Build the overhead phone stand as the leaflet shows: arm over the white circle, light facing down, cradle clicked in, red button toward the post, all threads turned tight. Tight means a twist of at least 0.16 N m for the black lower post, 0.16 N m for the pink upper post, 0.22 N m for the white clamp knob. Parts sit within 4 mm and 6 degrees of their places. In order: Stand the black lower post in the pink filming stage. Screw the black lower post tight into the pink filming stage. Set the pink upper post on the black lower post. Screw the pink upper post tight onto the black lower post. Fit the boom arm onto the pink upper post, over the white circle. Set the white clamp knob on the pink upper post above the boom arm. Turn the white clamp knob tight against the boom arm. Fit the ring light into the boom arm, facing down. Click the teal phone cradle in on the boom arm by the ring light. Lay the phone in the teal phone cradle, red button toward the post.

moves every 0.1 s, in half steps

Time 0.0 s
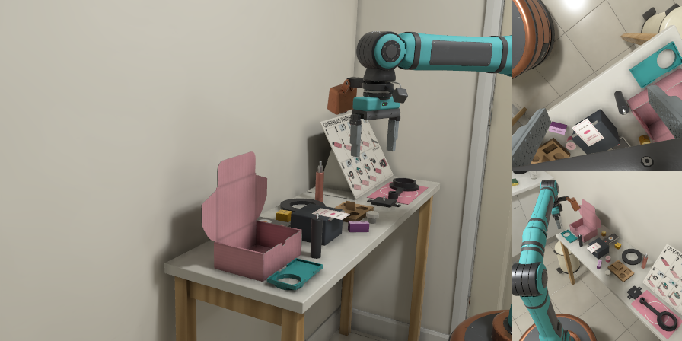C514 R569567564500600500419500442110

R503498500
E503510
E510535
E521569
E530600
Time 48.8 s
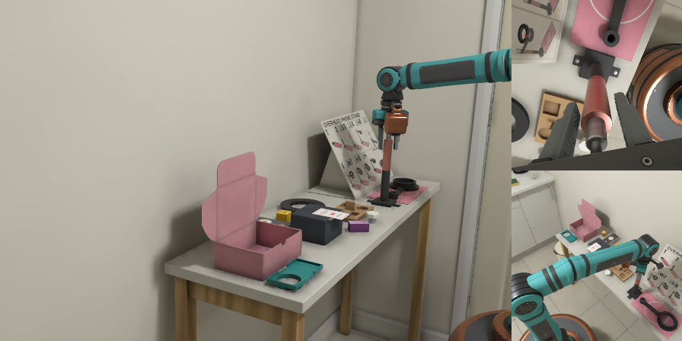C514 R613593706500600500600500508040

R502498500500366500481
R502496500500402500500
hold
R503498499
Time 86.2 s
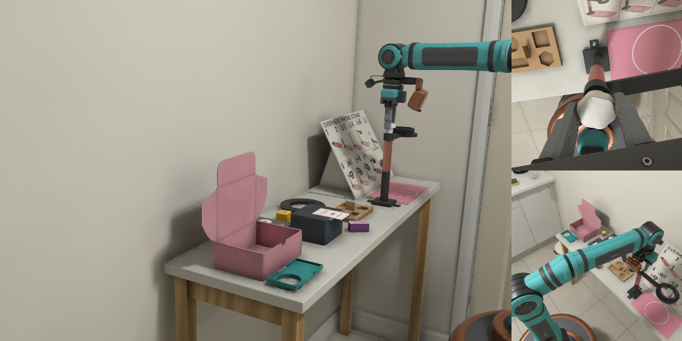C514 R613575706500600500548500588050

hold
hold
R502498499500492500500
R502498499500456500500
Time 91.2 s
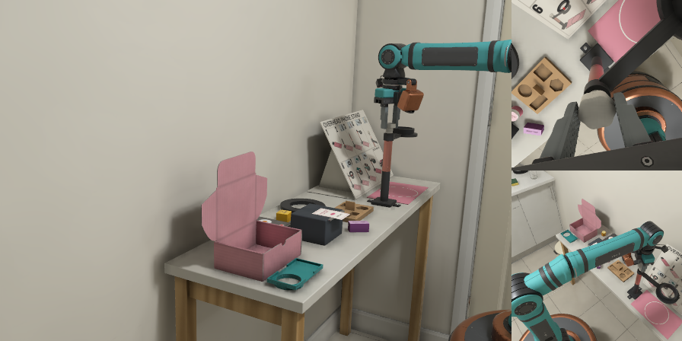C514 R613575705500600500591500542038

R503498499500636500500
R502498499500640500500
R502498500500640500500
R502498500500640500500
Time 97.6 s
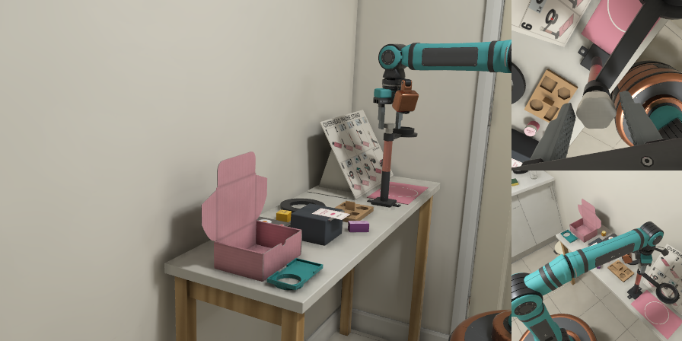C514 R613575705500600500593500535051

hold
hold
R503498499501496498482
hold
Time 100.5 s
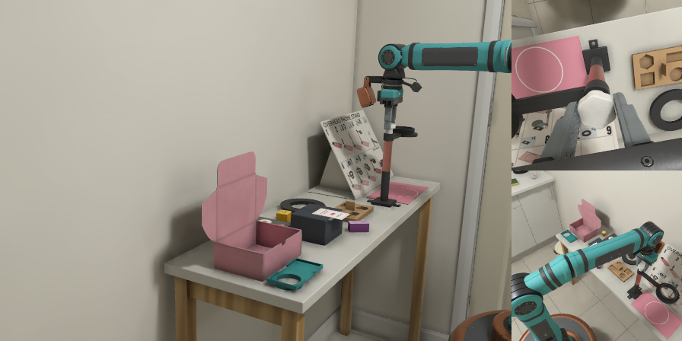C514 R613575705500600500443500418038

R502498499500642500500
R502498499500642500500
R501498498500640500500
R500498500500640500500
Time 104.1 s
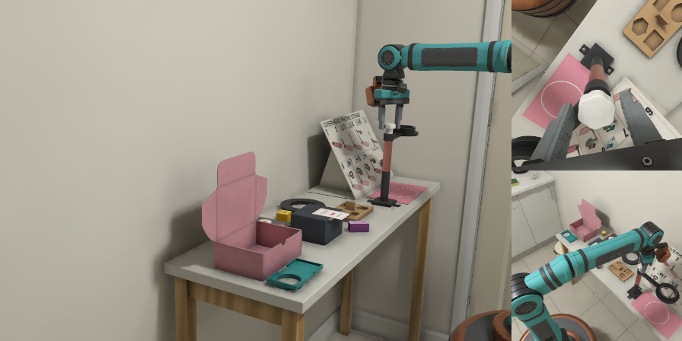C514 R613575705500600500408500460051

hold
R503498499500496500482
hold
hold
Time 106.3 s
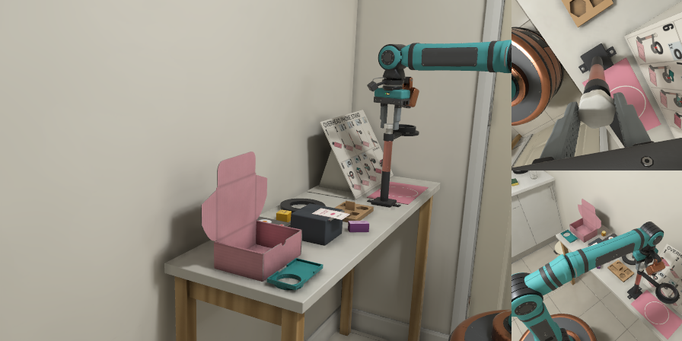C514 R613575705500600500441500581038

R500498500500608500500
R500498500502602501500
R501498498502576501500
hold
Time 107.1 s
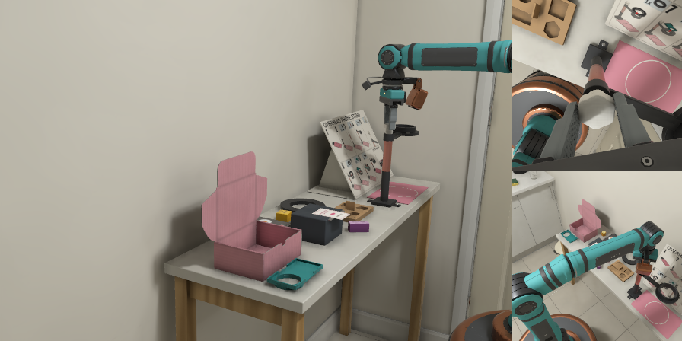C514 R613575705500600500491500600038

R502498498500502500518
hold
hold
R502498498
R502492498
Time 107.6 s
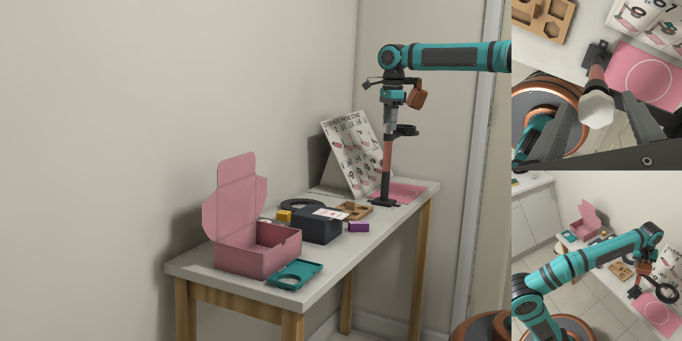C514 R613575705500600500492500600056

R502478500
R494460498500492500494
R482442495500476500500
R451450486500454500500
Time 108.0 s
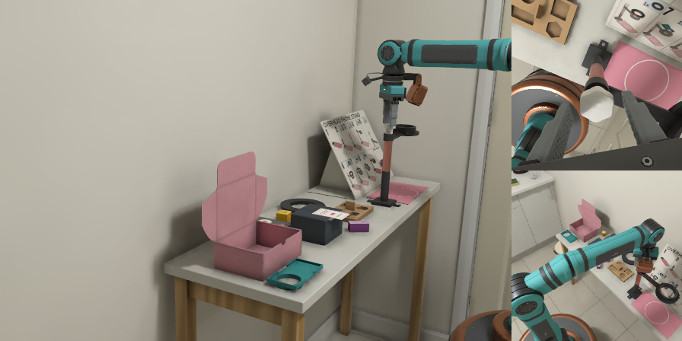C514 R612570705500600500488500599056

R414480474500432500500
R380520466500420502500
R361552461499416502500
R359572459499418502500
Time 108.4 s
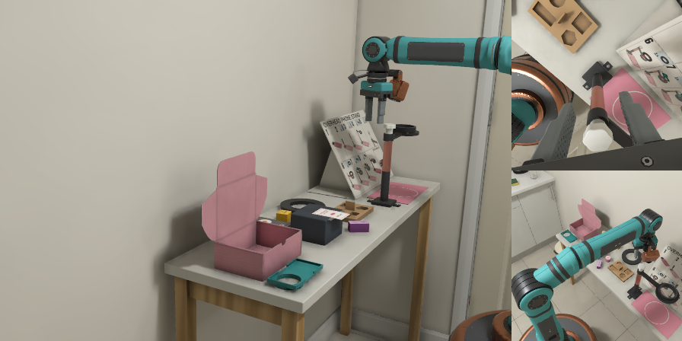C514 R596570701500600500451500587050

R362582459499422502500
R368594461499424502500
R376606464500422503500
R387620467501420501500
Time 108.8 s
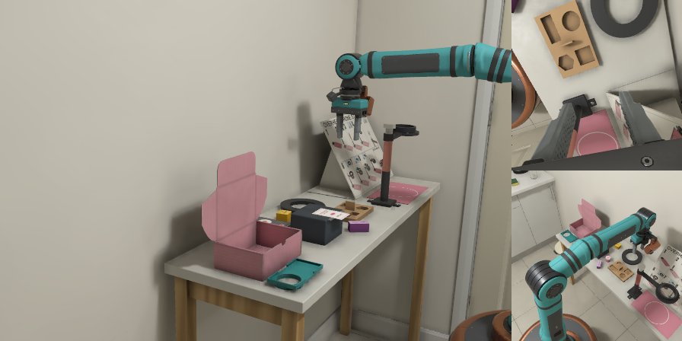C514 R574585695501600500419501559050

R400634471501416502500
R417646475501416502500
R436654481499416503500
R454650486499424502500
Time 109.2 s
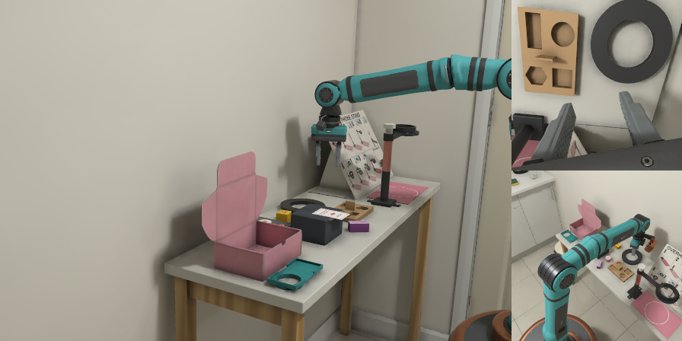C514 R559607691501600500401501516050

R472638492498434502500
R486612495500448502500
R496580496500462502500
R500548498500476500500
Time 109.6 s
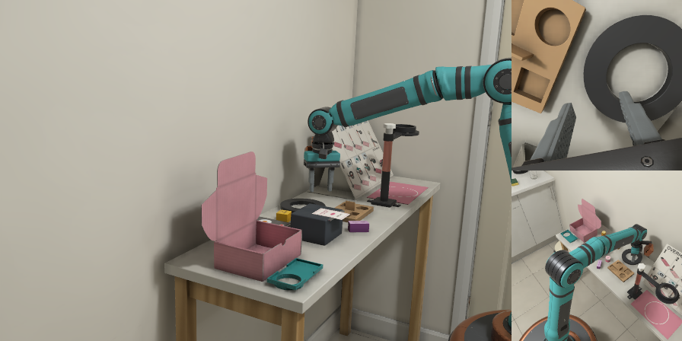C514 R555627690500600500401500483050

hold
hold
hold
hold
hold
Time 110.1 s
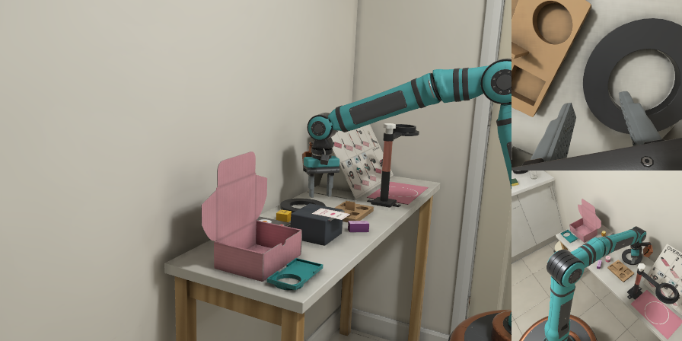C514 R555630690501600500402500478050

hold
R502504498
R502512498
R502526498
R502536500
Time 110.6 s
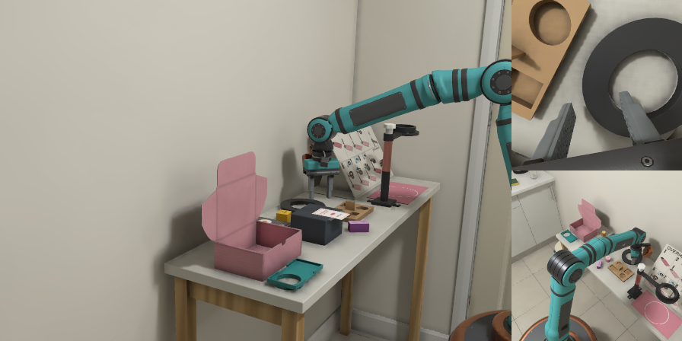C514 R555633690500600500402500478050

R502536500
R502528500
R502514498
R502506498502500502474
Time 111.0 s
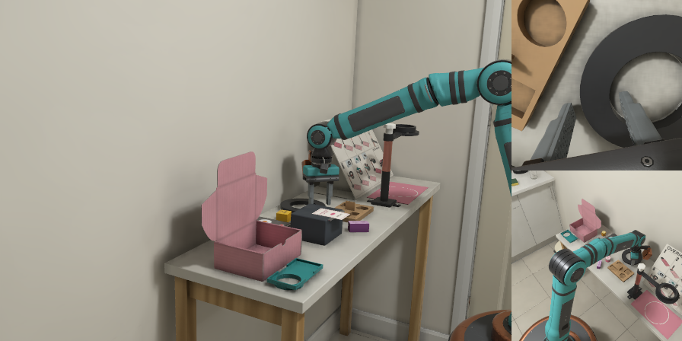C514 R555637690500600500402500478050

hold
hold
R502496500500500500500
R502494500500500500490
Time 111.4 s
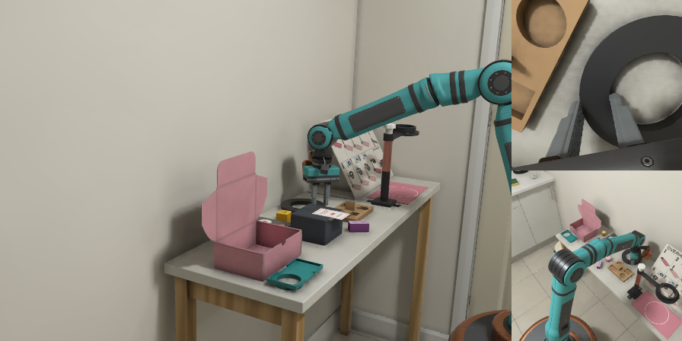C514 R555638690500600500402500478030

R502484500500500500490
R504470501500498500490
R508446502500484500500
R511424507500464500500
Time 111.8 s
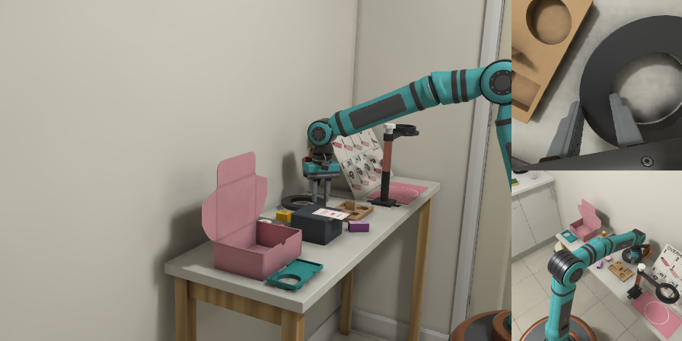C514 R556633690500600500403500475030

R521394513500442502500
R531374522499424502500
R544356530499414502500
R551350536500408500500
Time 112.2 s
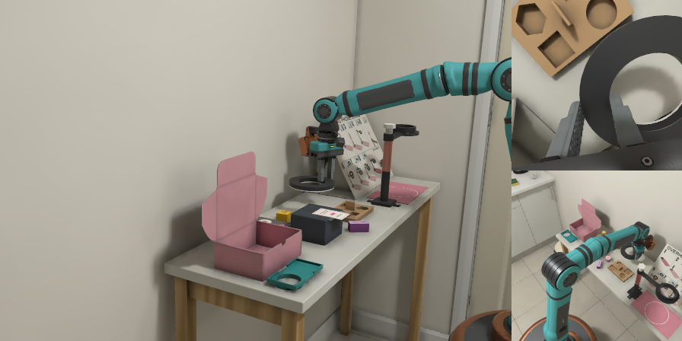C514 R560614693500600500421500438030

R555348540500404500500
R557348541500404500500
R560348543500404500500
R561350544500404500500
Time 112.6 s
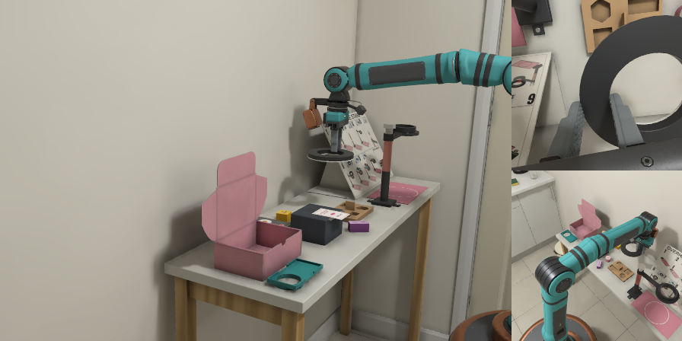C514 R569590700500600500464500407030

R563350545500402500500
R565352547500402500500
R570356551500398500500
R578362554500394500500
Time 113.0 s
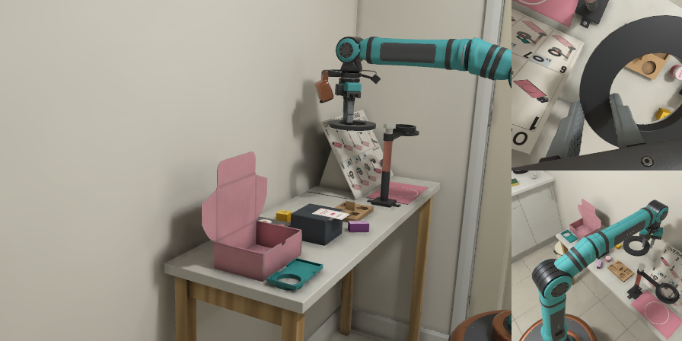C514 R579567708499600500518500402030

R588378564500388500500
R599400571500384500500
R609436580501384498500
R615470584501386498500
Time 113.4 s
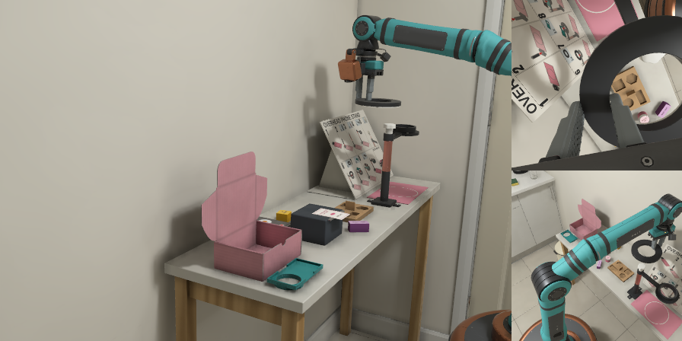C514 R594552719499600500573500432030

R614508582501396499500
R611536580502404499500
R604562576499408498500
R597576570501408497500
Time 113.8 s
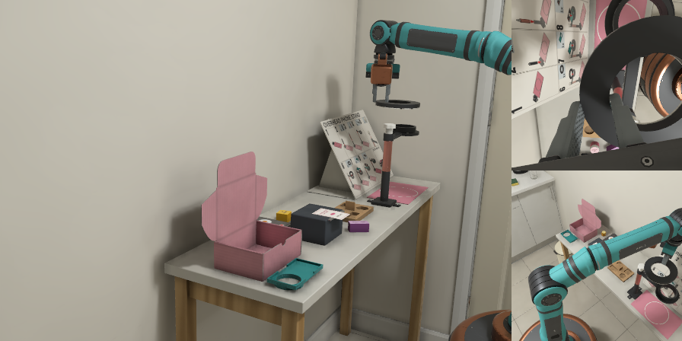C514 R612557732499600500598501479030

R578584555499416498500
R556582538502428498500
R532568521500450498500
R515552509500470500500
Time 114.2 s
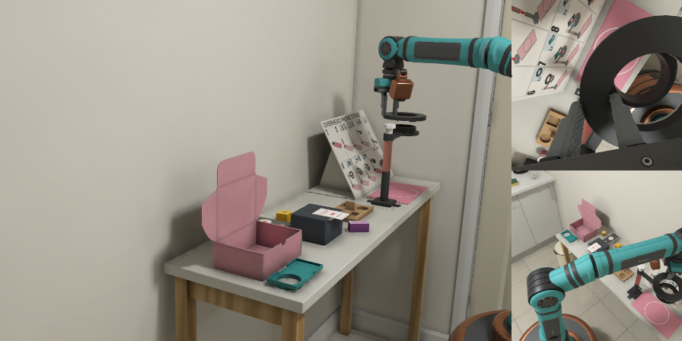C514 R620570738500600500598500518030

R506530503500486500500
hold
R502502498
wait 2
R502502498
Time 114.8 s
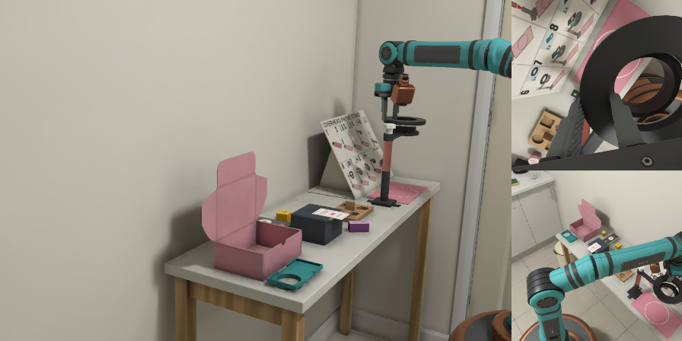C514 R621573739500600500598500521030

R502510498
R502516498
R500518498
R500518498
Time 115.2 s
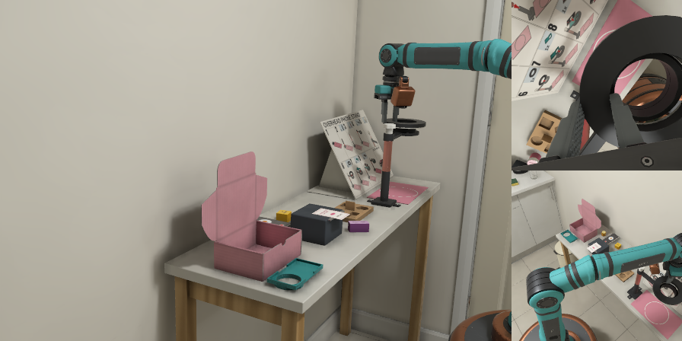C514 R621575739500600500598500521030

R501516496
R503512497
hold
hold
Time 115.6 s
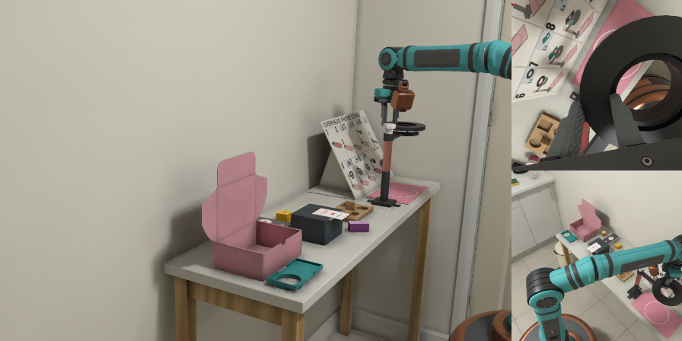C514 R621578738500600500598500521030

hold
R500496500500500500512
hold
hold
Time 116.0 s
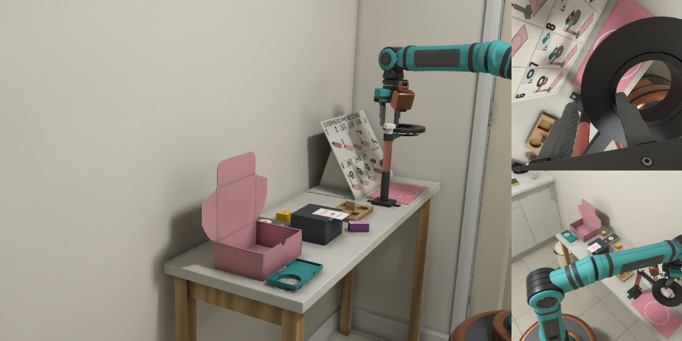C514 R621578739500600500598500521042

hold
R502496498500500500539
R500486498
R499470494
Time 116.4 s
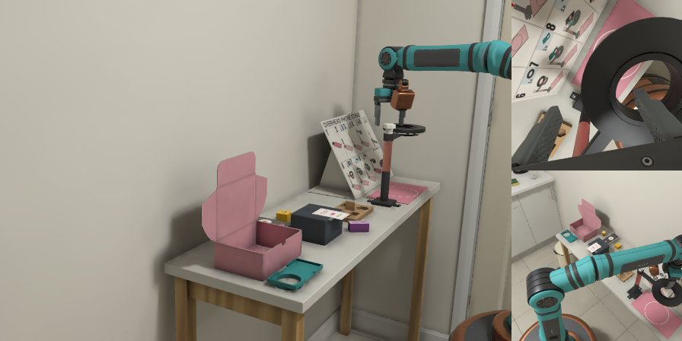C514 R621577739500600499598500521081

R492450472502504500500
R482434443500510500500
R468432403500514500500
R456440373500516500500
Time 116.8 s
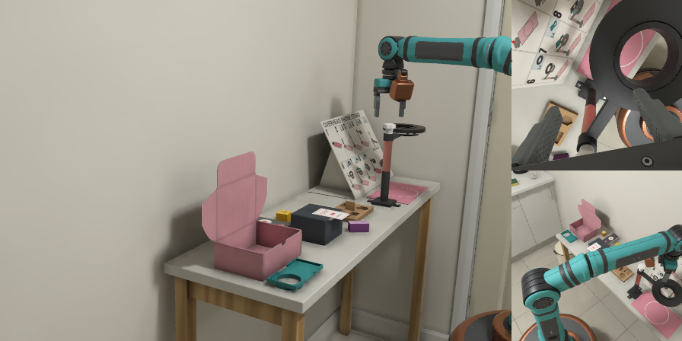C514 R617567729500600500599500516081

R447458352500516500500
R445470342500516500500
R442478339500516500500
R443484337500514500500
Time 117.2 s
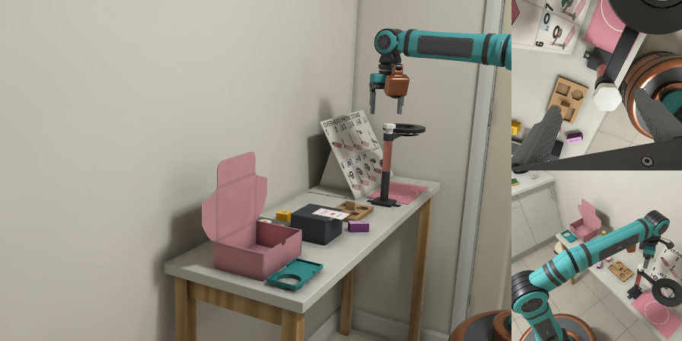C514 R608563705500600501600500507081

R444486337498514500500
R442486336498514502500
R443486337498516502500
R442488337498516502500
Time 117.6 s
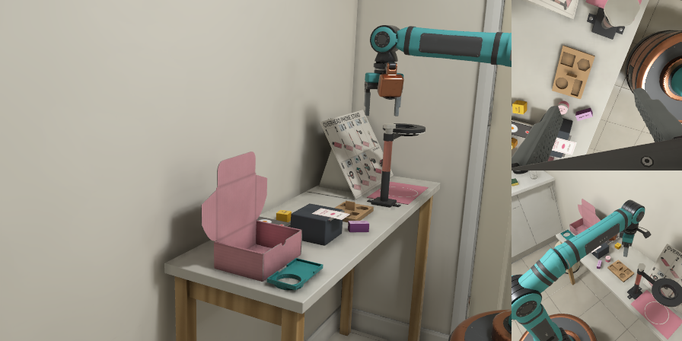C514 R600561683500600501600500500081

R442492336498516500500
R439498337498514500500
R437506339498514500500
R434516340498514502500
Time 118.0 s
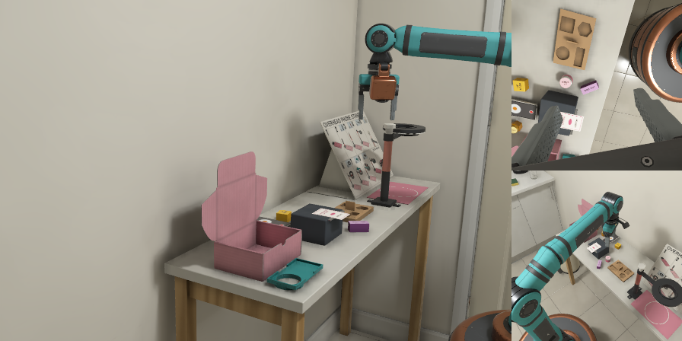C514 R589561654501600501600499491081

R433528343498516502500
R430538346498516502500
R429550352498516500500
R426560355498516500500
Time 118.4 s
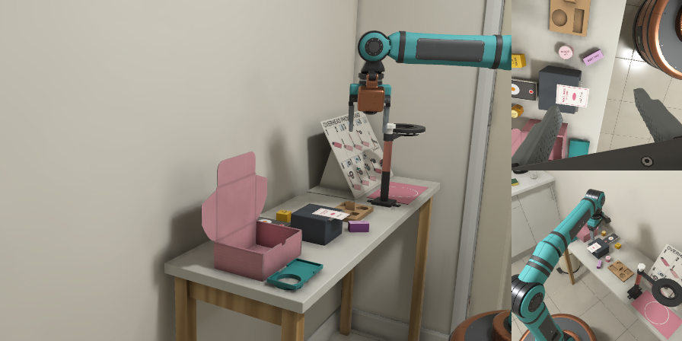C514 R578567630500600501598500482081

R424572363498516500500
R423580366498516500500
R423588372498516500500
R424590372499514502500
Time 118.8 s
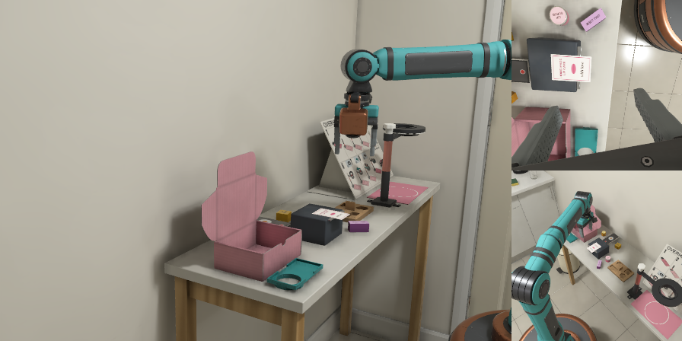C514 R567578612501600500597499474081

R423592375499514502500
R424592374499514502500
R422592375498516501500
R423592376498516501500
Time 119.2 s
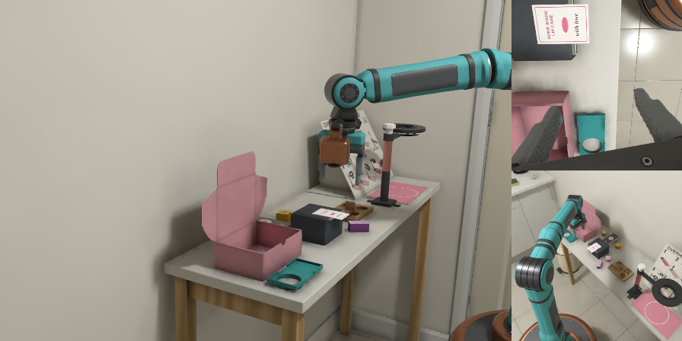C514 R553594589500600500594500465081

R422592377498516501500
R423592375498514501500
R422592376498514501500
R422594375498514501500
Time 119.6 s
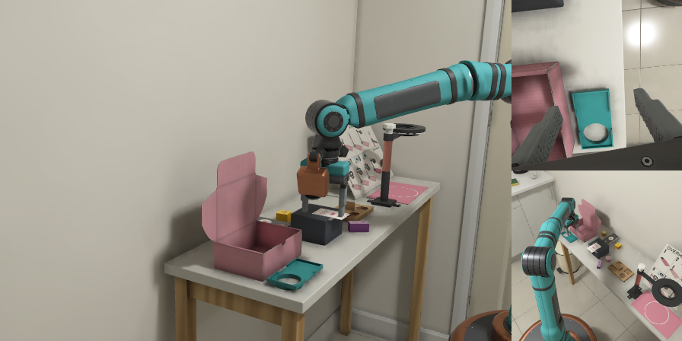C514 R541609570501600500591499458081

R423592377501516502500
R425592379501516502500
R430584387501514502500
R437574400498512501500
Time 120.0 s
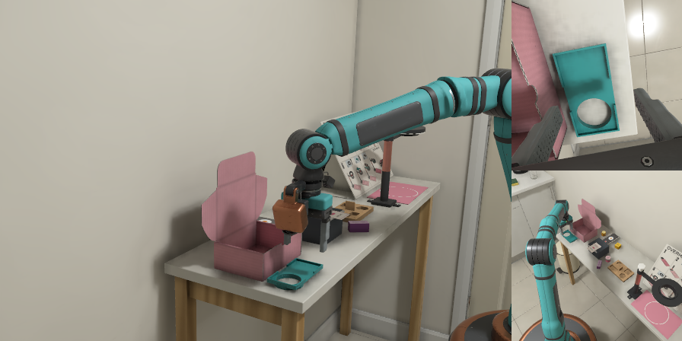C514 R529623551500600501587500450081

R453556423
R468538445498506501500
R484520470
hold
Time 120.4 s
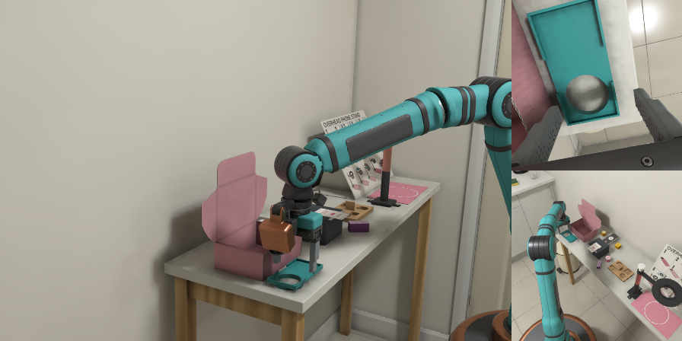C514 R523629542500600500585500448081

R500502496
hold
hold
hold
R499502503503500505500
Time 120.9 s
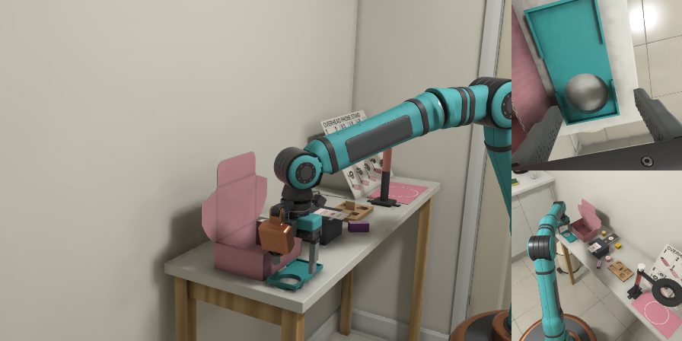C514 R523630542500600500585500448081

R494508506505500509500
R491516508507500512500
R489522509508500514500
R491524508506500510500
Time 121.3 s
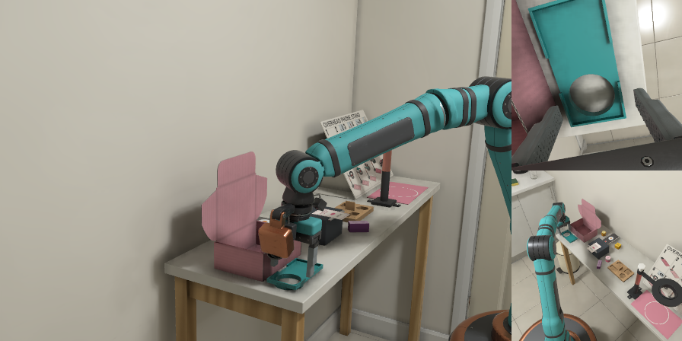C514 R522632543496600503585505448081

R494520506505500509500
R497516502
R498512501
R500512500
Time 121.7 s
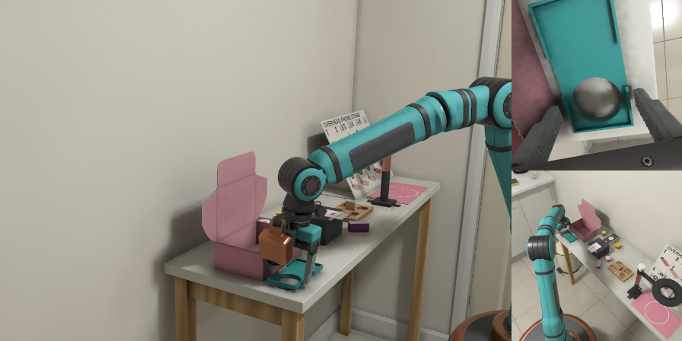C514 R520636544492600505585510448081

R503512501
R504508500497500495500
R504504500493500493500
R503500498490500487500
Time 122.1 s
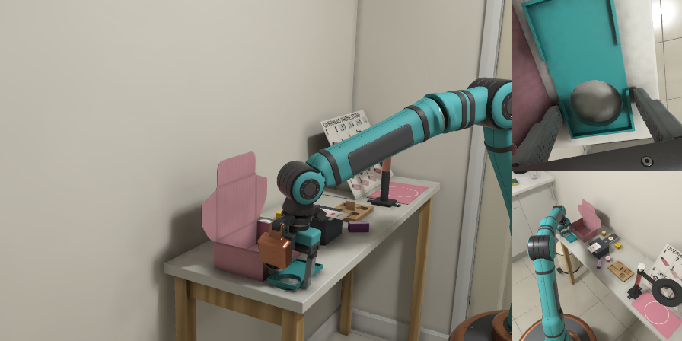C514 R520638544494600504585508448081

R505498497492500486500
R505496497493500488500
R503494498496500493486
hold
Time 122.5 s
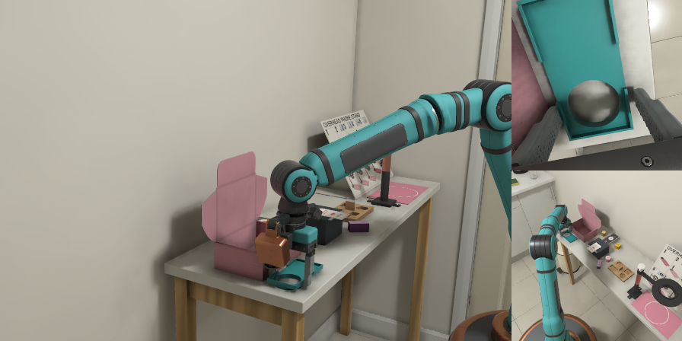C514 R521638544500600500585500447081

hold
hold
R504496500500500500490
R506484499501500502490
R511468498501504502500
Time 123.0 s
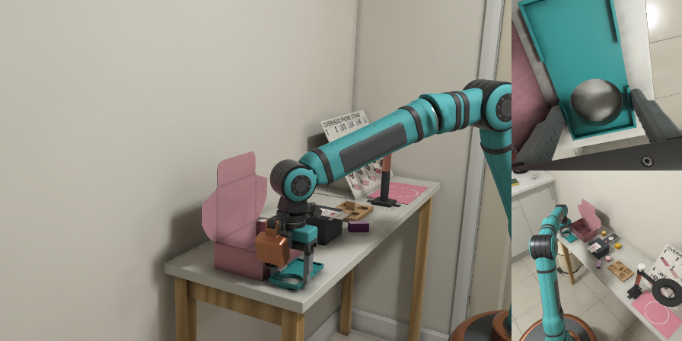C514 R521637544500600500585500447074

R523440507501516502500
R536416520500530500500
R552396550500544500500
R560386580500554500500
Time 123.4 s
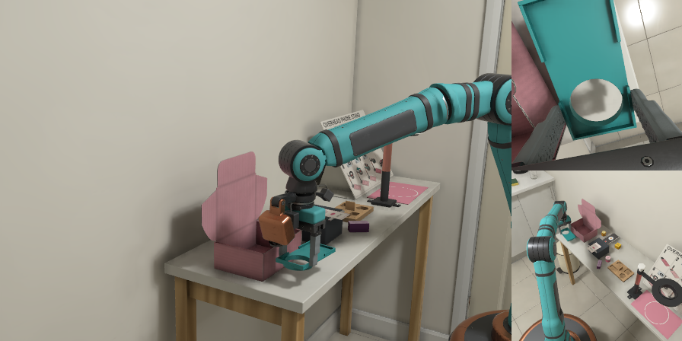C514 R526624548500600500575500434074

R567386605500558500500
R570390618500560500500
R572396623501560499500
R572402627501560498500
